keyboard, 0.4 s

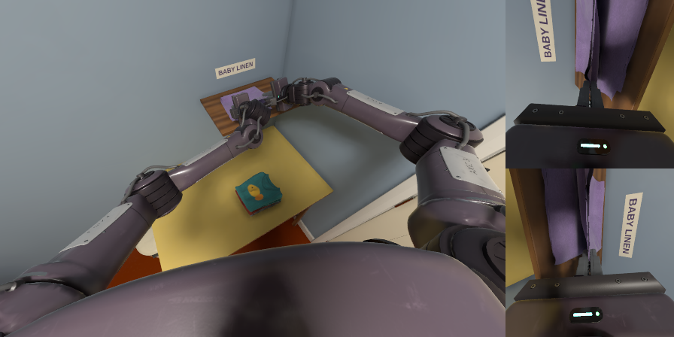R 57 432 658, -56 48 67, -31 -87 37, 2. L -72 437 580, -41 49 77, 23 87 -43, 2. Base. Camera 841, 0 83 55, 100 0 0

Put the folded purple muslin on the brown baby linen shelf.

R> f2 s2 x2 L> f2 s1 x2
